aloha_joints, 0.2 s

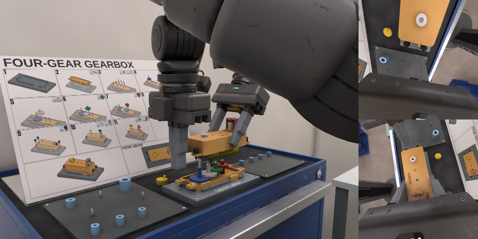R joints 100 -5 -87 79 -60 24 72, 458 183 97, -23 53 -81, 92 39 0, 53. L joints 133 45 -122 135 -69 21 108, 392 301 77, 0 0 -100, -92 -39 0, 0. Torso joints 716. Camera -103 466 229, 94 -32 -15, -32 -95 0
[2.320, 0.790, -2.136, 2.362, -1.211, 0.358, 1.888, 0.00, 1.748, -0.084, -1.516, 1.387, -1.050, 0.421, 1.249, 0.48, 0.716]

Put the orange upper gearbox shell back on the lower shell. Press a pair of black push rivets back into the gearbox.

[2.320, 0.788, -2.135, 2.361, -1.210, 0.359, 1.888, 0.00, 1.737, -0.107, -1.521, 1.371, -1.042, 0.406, 1.250, 0.40, 0.716]
